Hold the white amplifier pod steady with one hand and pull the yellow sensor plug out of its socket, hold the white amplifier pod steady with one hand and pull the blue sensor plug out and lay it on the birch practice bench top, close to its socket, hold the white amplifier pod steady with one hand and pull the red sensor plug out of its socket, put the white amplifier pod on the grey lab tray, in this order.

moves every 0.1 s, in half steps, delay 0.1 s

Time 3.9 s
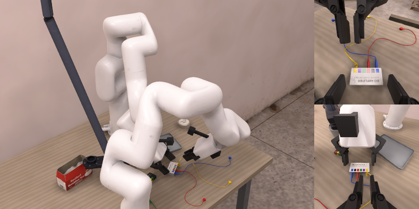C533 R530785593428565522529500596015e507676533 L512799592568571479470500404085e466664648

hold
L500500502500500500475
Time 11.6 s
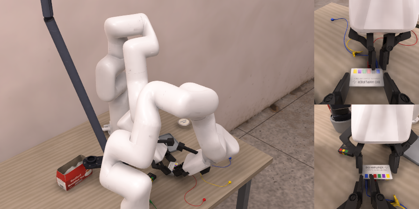C533 R519798584428566523530500595014e506675533 L512799592568571479470500405069e466664648

hold
hold
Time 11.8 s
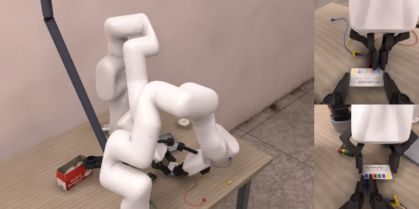C533 R519798584428566523530500595006e506675533 L512799592568571479470500405069e466664648

hold
hold
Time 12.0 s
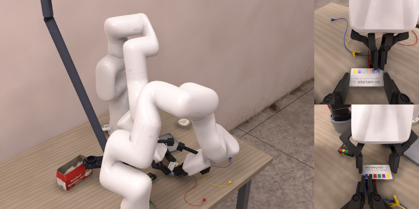C533 R519798584428566523530500595005e506675533 L512799592568571479470500405069e466664648

hold
hold
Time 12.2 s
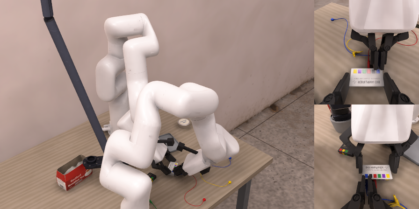C533 R519798584428566523530500595005e506675533 L512799592568571479470500405069e466664648

R504500500
R508500497
R514498497
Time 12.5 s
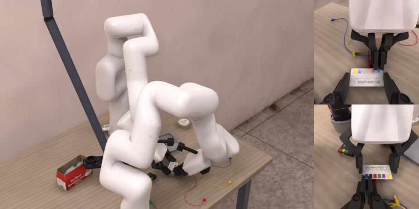C533 R519798584428566523530500595005e506675533 L512799592568571479470500405069e466664648

R518498494
R526498494
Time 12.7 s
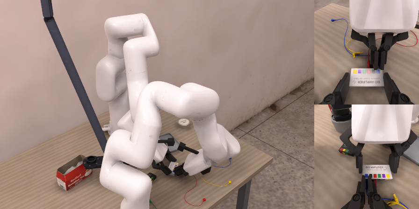C533 R520798583428565522530500596005e506676533 L513799592568570479471500404069e466664648

R529500491
R527500490
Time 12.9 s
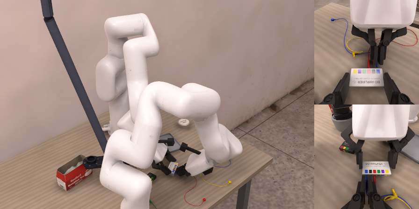C533 R523798583428566523530500595005e507676533 L512799592568571479470500405069e466664648

R521502484
R521504486
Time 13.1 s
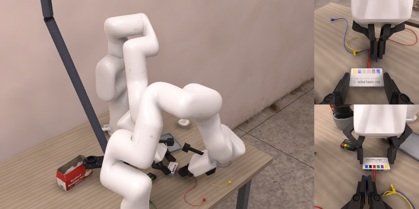C533 R525798581428566523530500595005e508677533 L512799592568571479470500405069e466664648

R515506489500500500510
R505508493500498500508
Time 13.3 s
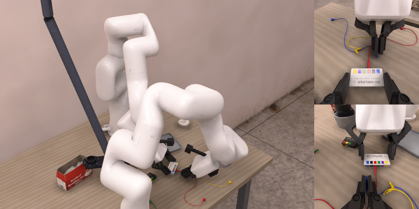C533 R527798580428566523530500595005e509677533 L512799592568571479470500405069e466664648

R504504498500500500500
hold
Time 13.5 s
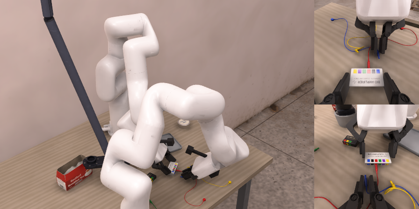C533 R528799579428566523530499596015e510678533 L512799592568571479470500405069e466664648

hold
hold
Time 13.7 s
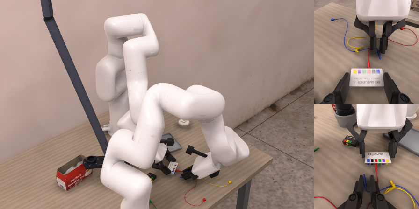C533 R528799579428566523530500595014e510678533 L512799592568571479470500405069e466664648

hold
hold
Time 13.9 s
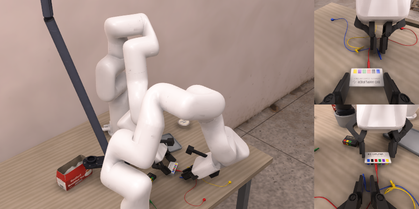C533 R528799579428566523530500595014e510678533 L512799592568571479470500405069e466664648

R498492500
R498480502
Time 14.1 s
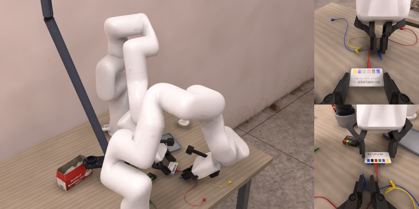C533 R528799579428566523530500595014e510678533 L512799592568571479470500405069e466664648

R493466515
R487464529
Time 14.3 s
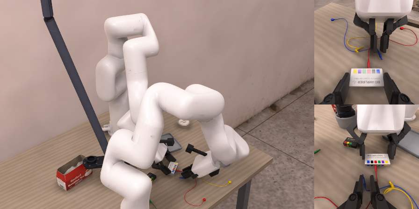C533 R528796580428566523530500595014e509677532 L512799592568571479470500405069e466664648

R477484538
R475506538e490506519
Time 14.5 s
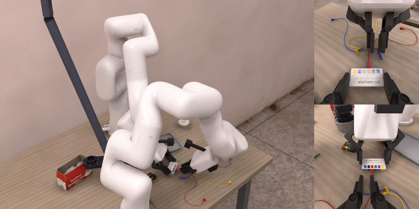C533 R525792584428566523530500595014e507675531 L512799592568571479470500405069e466664648

R476522526
R479522516
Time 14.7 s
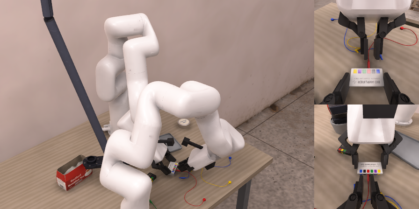C533 R523794587428566522530500595014e506676533 L512799592568571479470500405069e466664648

R488520503
R488516503
